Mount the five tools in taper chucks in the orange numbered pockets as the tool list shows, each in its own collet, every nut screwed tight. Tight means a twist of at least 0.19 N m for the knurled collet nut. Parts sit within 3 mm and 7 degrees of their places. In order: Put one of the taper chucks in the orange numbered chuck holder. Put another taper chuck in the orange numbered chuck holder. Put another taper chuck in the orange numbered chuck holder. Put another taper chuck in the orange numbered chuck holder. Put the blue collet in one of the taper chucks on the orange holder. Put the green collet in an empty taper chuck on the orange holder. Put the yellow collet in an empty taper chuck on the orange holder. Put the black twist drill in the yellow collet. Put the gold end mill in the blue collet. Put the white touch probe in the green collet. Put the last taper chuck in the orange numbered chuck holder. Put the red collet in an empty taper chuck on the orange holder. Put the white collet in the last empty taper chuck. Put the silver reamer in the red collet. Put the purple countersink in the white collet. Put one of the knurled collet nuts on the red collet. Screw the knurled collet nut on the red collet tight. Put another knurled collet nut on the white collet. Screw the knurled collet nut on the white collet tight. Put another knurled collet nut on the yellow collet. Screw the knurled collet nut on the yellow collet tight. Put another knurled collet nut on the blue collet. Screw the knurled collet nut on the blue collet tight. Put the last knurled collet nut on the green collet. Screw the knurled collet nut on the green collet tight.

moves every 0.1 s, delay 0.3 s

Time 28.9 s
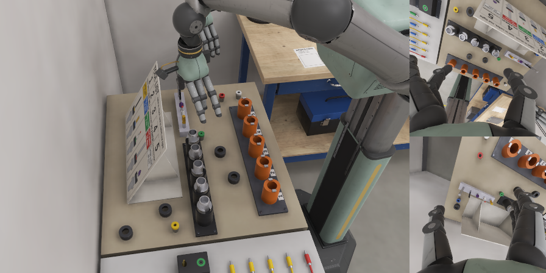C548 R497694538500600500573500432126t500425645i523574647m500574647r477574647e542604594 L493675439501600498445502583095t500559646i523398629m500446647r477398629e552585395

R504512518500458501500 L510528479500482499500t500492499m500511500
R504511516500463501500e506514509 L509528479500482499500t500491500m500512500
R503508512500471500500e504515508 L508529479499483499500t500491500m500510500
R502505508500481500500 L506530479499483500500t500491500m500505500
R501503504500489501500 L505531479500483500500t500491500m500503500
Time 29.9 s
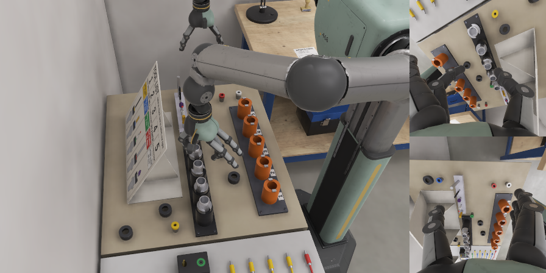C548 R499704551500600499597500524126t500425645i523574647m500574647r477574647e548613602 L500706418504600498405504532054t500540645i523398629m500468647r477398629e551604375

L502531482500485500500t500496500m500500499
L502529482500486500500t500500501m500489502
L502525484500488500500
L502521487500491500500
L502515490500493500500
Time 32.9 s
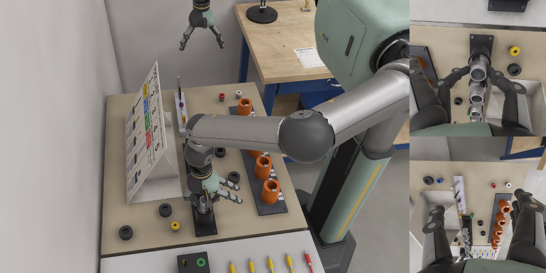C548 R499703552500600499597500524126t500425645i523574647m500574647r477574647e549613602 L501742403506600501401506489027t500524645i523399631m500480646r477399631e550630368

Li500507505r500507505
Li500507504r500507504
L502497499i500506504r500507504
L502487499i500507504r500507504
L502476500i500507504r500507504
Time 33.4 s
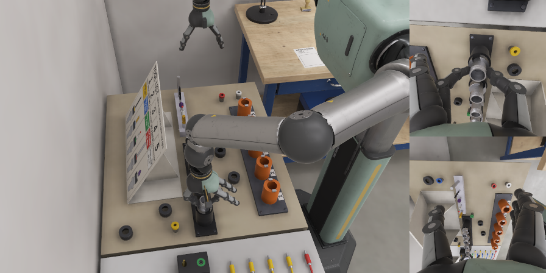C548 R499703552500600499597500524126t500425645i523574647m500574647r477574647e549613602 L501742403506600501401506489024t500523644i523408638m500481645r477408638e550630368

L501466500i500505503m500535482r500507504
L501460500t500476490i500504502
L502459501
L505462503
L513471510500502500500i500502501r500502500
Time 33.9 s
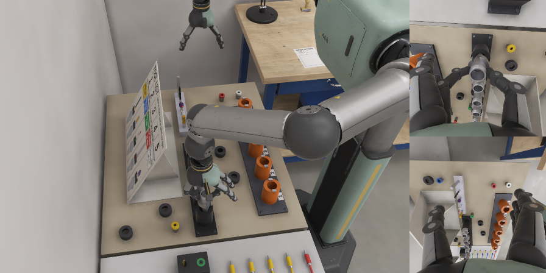C548 R499703552500600499597500524126t500425645i523574647m500574647r477574647e549613602 L501732403506600501401506489024t500522644i523417643m500480645r477418644e551625366

L523481519500505500500e503487500
L535489529500507500500e501491502
L542494535500507500500e499496503
L545498538500508500500e496501505
L545499538500509499500e492501510
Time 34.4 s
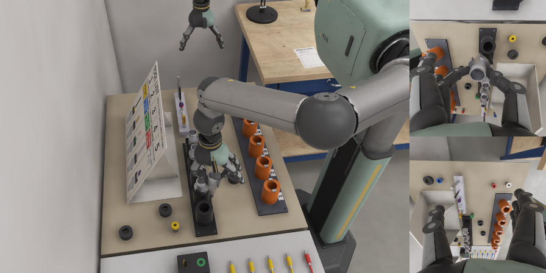C548 R499703552500600499597500524126t500425645i523574647m500574647r477574647e549613602 L509717410506600500400506494024t500522644i523420645m500480645r477422645e555615364

L545500538500509499500e489500515
L545501538500508500500e487500518
L544502536501508500500e486504522
L540503534501508499500e485505524
L534505528500506499500e485506525
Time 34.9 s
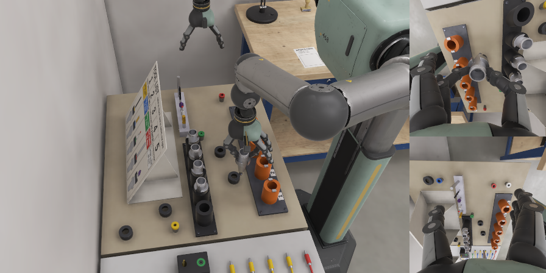C548 R499703552500600499597500524126t500425645i523574647m500574647r477574647e549613602 L533717431506600499401506510024t500522644i523420645m500480645r477422644e552614368

L527507521500505500500e487508522
L517510513e491510515
L508512505e495510507
L504507501
hold
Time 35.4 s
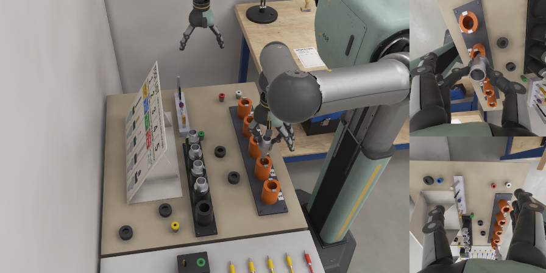C548 R499703552500600499597500524126t500425645i523574647m500574647r477574647e549613602 L551721447505600498403506522024t500522644i523420645m500480645r477422644e544617381

hold
L502498499500501500500
hold
hold
hold
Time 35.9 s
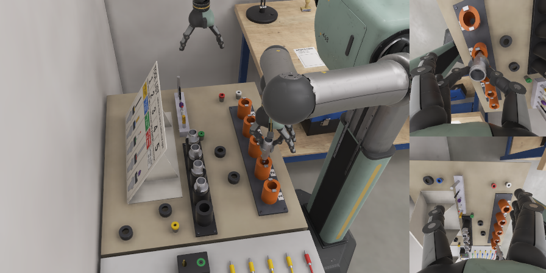C548 R499703552500600499597500524126t500425645i523574647m500574647r477574647e548613602 L552724448506600498403506522024t500522644i523420645m500480645r477422644e543620383

L502503502501500499500
L502508504501500498500
L502514503
L502518501
L502522499501500500500
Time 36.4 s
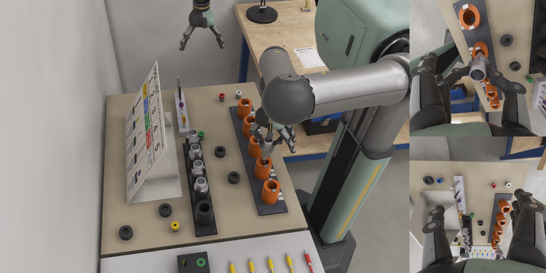C548 R499703552500600499597500524126t500425645i523574647m500574647r477574647e549613602 L553725449507600499403507523024t500522644i523420645m500480645r477422644e542621383

L501523499
L501521499
L502517499
L502512500
L502507500
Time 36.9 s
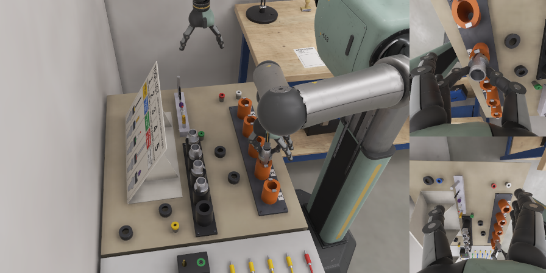C548 R499703552500600499597500524126t500425645i523574647m500574647r477574647e549613602 L553737449508600500403508523024t500522644i523420645m500480645r477422644e541630385

L501503499
hold
hold
L501500500t500487496m500519493
Lt500499500m500501500
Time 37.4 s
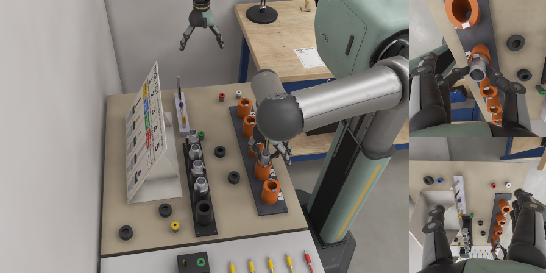C548 R499703552500600499597500524126t500425645i523574647m500574647r477574647e549613602 L553743449508600500403508523024t500522644i523420645m500480645r477422644e541635385

Lt500501500m500499500
Lt500501500
Lt500501500
Lt500501500i500498499m500500499r500498499
L502499499t500505500i500497499m500496500r500497499
L502497499t500510500i500487493m500491500r500487493
L500489498t500511500i500487492r500484491
Re498499498 L497480497t500506501i500489493m500495501r500484490e501482498
L488479492500501500500t500502501i500495496r500487491
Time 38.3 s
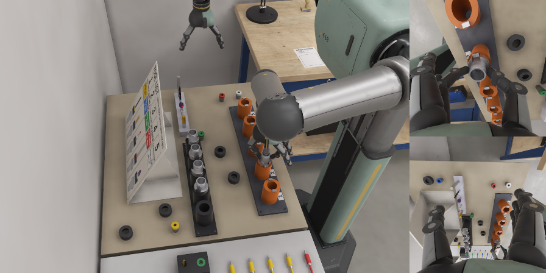C548 R499703552500600499597500524126t500425645i523574647m500574647r477574647e548613602 L553742449508600500403508523035t500527644i523416643m500474646r477418643e541635385

L476483486500503500500i500489491
L463491479500504500500t500499500r500495496
L454497474500504500500r500498498
L450499472500505501500i500496496
L449499471500505501500i500497497e503491496
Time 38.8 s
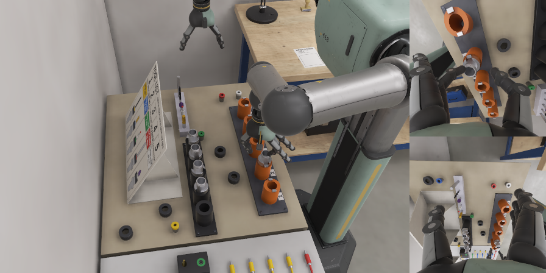C548 R499703552500600499597500524126t500425645i523574647m500574647r477574647e549613602 L545734445508600499404508526047t500533645i523404635m500469647r477399631e542627382

L448499470499505501500i500497497
L449498472500505501500i500497498
L455498475500504501500
L461499477500504501500i500497497
L473500483500503501500i500498498
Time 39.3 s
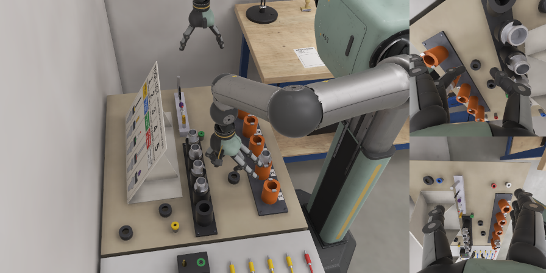C548 R499703552500600499597500524126t500425645i523574647m500574647r477574647e549613602 L516734430507600498406507535046t500533645i523400632m500469647r477398629e545623377

L483499489500502501500
L493499495
hold
hold
hold
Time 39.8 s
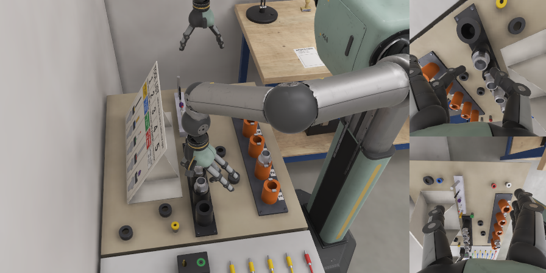C548 R499703552500600499597500524126t500425645i523574647m500574647r477574647e549613602 L499733420506600498409507540046t500533645i523398629m500469647r477398629e544623380

hold
L501505499
L501512499t500498500m500502500
L502516500m500504499
L502517500t500490498i500504503m500514497r500504503
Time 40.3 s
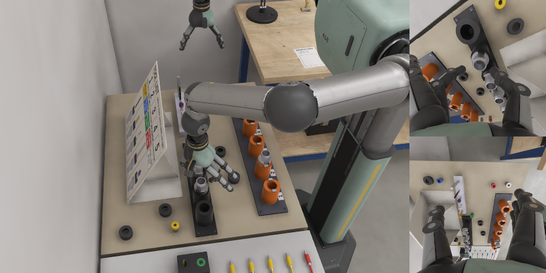C548 R499703552500600499597500524126t500425645i523574647m500574647r477574647e549613602 L499734421506600498409506540046t500533645i523398629m500469647r477398629e544623380

L501514500t500497500i500499500m500502500r500499500
L501509499t500495500m500503501
L502504499t500495501i500498498m500502502
Lt500491501m500508501
Lt500496500m500506500
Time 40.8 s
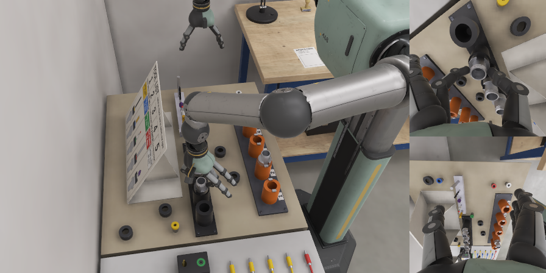C548 R499703552500600499597500524126t500425645i523574647m500574647r477574647e549613602 L499742421506600498409507540033t500527644i523399630m500477646r477399631e542628382

Lt500491496i500502502m500514494r500503503
Lt500482492i500504503m500528486r500506505
Lt500475488i500506505m500536479
Li500506505m500534481r500506505
Lt500474489i500506505m500536481r500506505
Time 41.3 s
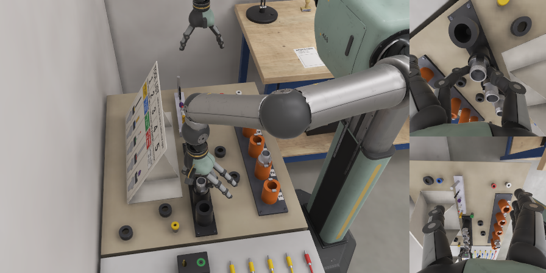C548 R499703552500600499597500524126t500425645i523574647m500574647r477574647e549613602 L499743421506600498409506540027t500524645i523398630m500480647r477398630e542629382

Lt500479493i500507505m500529487r500507505
Lt500486495i500507504m500520492r500507505
Lt500488497i500507504m500517494r500506504
Li500507504r500506504
Li500506503
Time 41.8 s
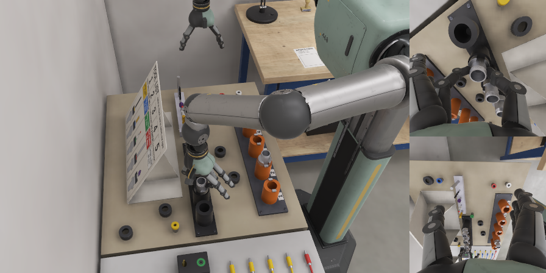C548 R499703552500600499597500524126t500425645i523574647m500574647r477574647e549613602 L499743421506600498408506540025t500523644i523408637m500481646r477408638e542629382

L502498499i500506503r500503501
hold
Lt500487496i500503502
Li500503502r500504502
hold
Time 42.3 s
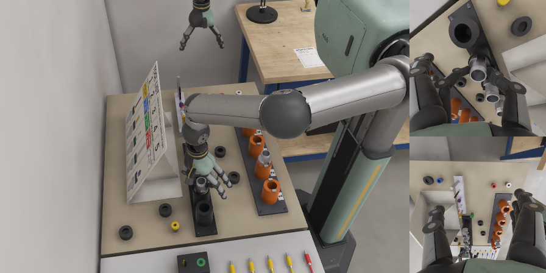C548 R499703552500600499597500524126t500425645i523574647m500574647r477574647e549613602 L499743421506600498409506540026t500524645i523417642m500481646r477416643e542629382

L502492500i500504502r500506503
L502480500
L501469499t500484494i500502501m500521491
L501460499t500486495m500519492e503476499
L503458501t500483494m500523490r500501500e504473499
L504458503500499500500t500481493m500527488e505475499
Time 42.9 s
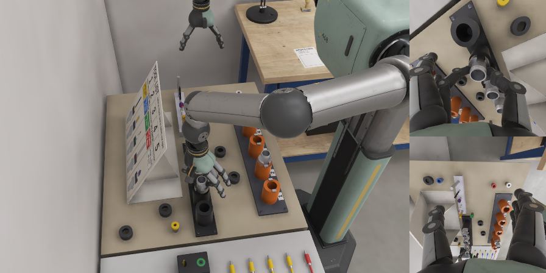C548 R498704552500600499597500524126t500425645i523574647m500574647r477574647e549613602 L499739421506600498409506540026t500524645i523422644m500480646r477421645e543627381

L511464510500496500500t500479491m500530485e504481500
L521476520500493500500t500476490m500534483e502489501
L531486531500490500500t500474489m500537480e499496504
L539491539500487500500e497499507
L543494543500486500500
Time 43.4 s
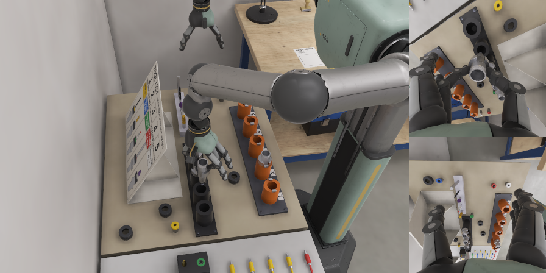C548 R499704552500600499597500524126t500425645i523574647m500574647r477574647e549613602 L501719423506600498407506537025t500523645i523422645m500481646r477423645e546614378

L543496544500486500500e492500518
L544499544500485499500e491495525
L543501544500485499500e489501530
L542503543500485500500e488509530
L541505541500486500500e488513531
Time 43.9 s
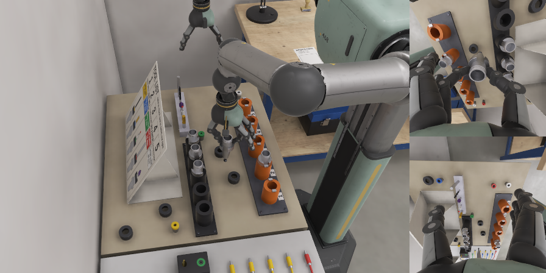C548 R499703552500600499597500524126t500425645i523574647m500574647r477574647e549613602 L524715447506600499401506512024t500522645i523422645m500481646r477423645e543612386

L537506535500488500500e490514530
L530507528501490500500e493513526
L521508520501493500500e495511519
L513511511500496500500e496510513
L506510504500498500500e498508508
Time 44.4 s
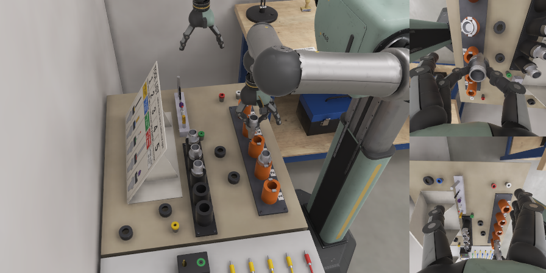C548 R499704552500600499597500524126t500425645i523574647m500574647r477574647e548613602 L543718467506600500401506488024t500522645i523422645m500481646r477423645e538617400

L503504501e499504502
hold
L501498499
hold
hold
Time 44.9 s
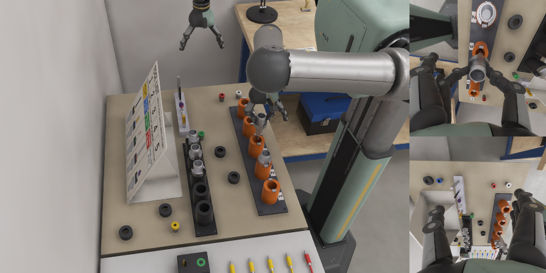C548 R499703552500600499597500524126t500425645i523574647m500574647r477574647e548613602 L550723474506600501402506480024t500522645i523422645m500481646r477423645e536621407

hold
hold
L501499499
hold
hold
hold
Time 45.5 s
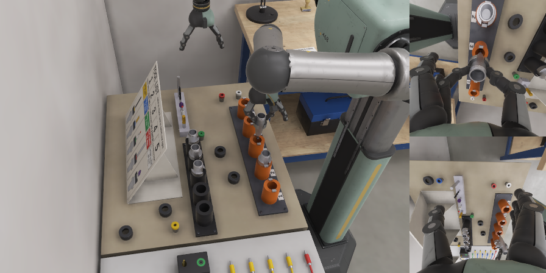C548 R499703552500600499597500524126t500425645i523574647m500574647r477574647e548613602 L549723474506600501402506481024t500522645i523422645m500481646r477423645e536621406

L501504499501499500500
L501511499501498499500
L502517499501497499500
L502520500501497499500
L501522500501497499500
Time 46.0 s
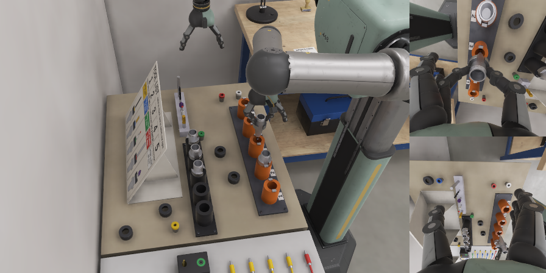C548 R499703552500600499597500524126t500425645i523574647m500574647r477574647e548613602 L549725474506600502402507480024t500522645i523422645m500481646r477423645e536622406

L502523499
L502520499
L502516499e500511502
L501511499e500506502
L502507500e500505502
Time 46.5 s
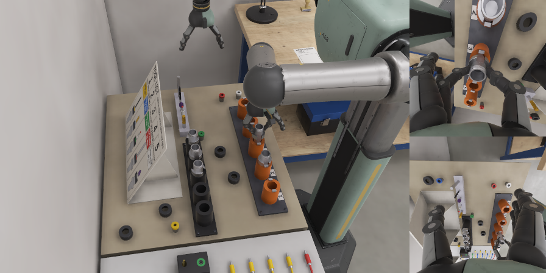C548 R499703552500600499597500524126t500425645i523574647m500574647r477574647e548613602 L549738474508600503403509475024t500522645i523422645m500481646r477423645e536632406

L501503500e500502502
L501500499e500500500
hold
hold
Lt500481492m500529486
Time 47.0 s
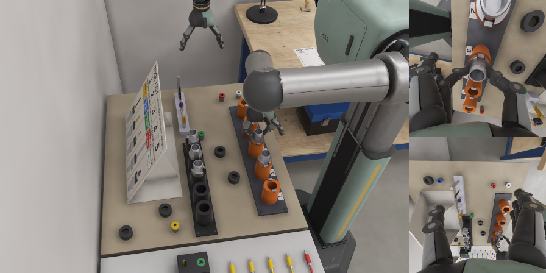C548 R499703552500600499597500524126t500425645i523574647m500574647r477574647e548613602 L549743474508600503403509475024t500522644i523422645m500481646r477423645e536636407

Lt500493498m500511497
Lt500501500m500500501
Lm500499500
Lt500501500
Lt500501500m500500499
Lt500503500m500498499
L502498499t500507500i500492496m500493500r500492496
L501489499t500510500i500486493m500490500r500486492
L498479499t500507500i500486492m500493500r500486492
L490476496t500503500i500487491r500487492
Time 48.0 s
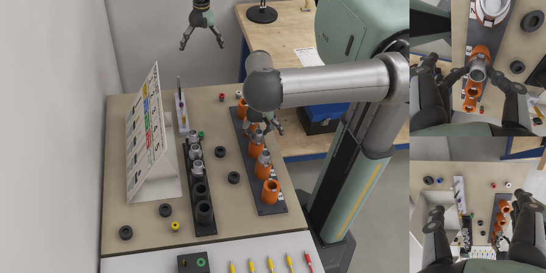C548 R499703552500600499597500524126t500425645i523574647m500574647r477574647e548613602 L549743474508600503403509475033t500527645i523421644m500476646r477421645e536636407

L478479491i500488491r500490493
L464487486r500492494e502484487
L454496483500500501500r500493494
L448500481i500497497r500495496
L446500481i500498498
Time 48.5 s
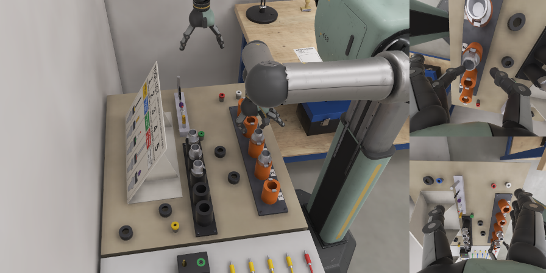C548 R499703552500600499597500524126t500425645i523574647m500574647r477574647e548613602 L539733471508600503403508475046t500533645i523401632m500469646r477403633e536627402

L446500480499500501500r500498499
L446499481
L452499483e498498512
L459500485e498500515
L470499488
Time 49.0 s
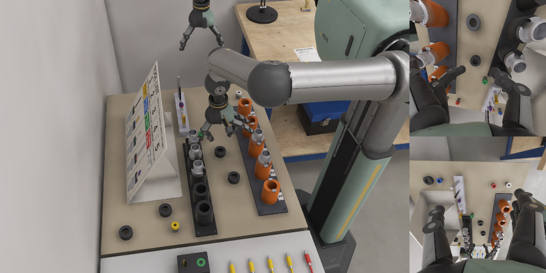C548 R499703552500600499597500524126t500425645i523574647m500574647r477574647e549613602 L512733461507600502403507476046t500533645i523398629m500469646r477397629e537626401

L482499493
L492499496500500502500
hold
hold
L502499499500500500500
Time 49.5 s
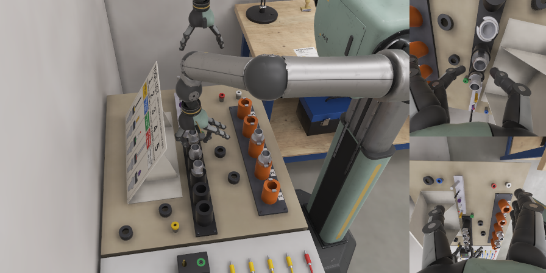C548 R499703552500600499597500524126t500425645i523574647m500574647r477574647e549613602 L494733455507600502403507476046t500533645i523398629m500469646r477397629e536626406

hold
hold
L502505500
L503512500t500499500m500502500
L503516500m500501500
L502517499t500494499i500501502m500510498r500501501
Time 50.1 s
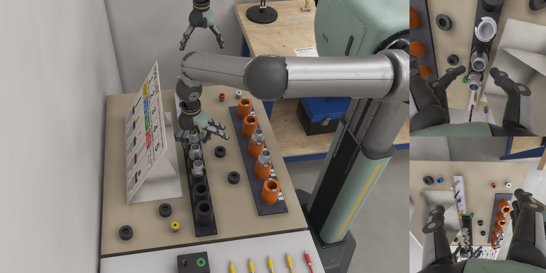C548 R499703552500600499597500524126t500425645i523574647m500574647r477574647e549613602 L494733455506600502403506476046t500533645i523398629m500469646r477397629e536626406

L502514499t500499500i500499500m500501500r500500499
L502509500t500496500m500503500
Lt500494501m500503501r500499499
L501500499t500491500m500508500r500498498
Lt500489500m500511500
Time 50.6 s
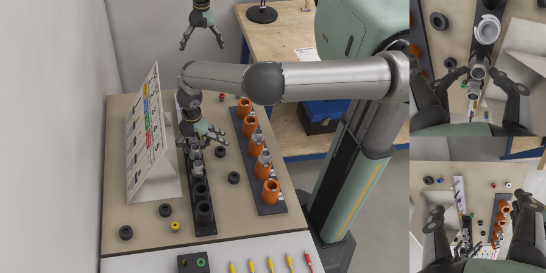C548 R499703552500600499597500524126t500425645i523574647m500574647r477574647e549613602 L494741455506600502403506476038t500530644i523398629m500475646r477398630e536631407

Lt500496499m500506499
Lt500488495i500502502m500518492r500500499
Lt500479490i500505504m500531483r500503502
Lt500475489i500508506m500534481r500505504
Lt500473489i500507506m500535482r500505504
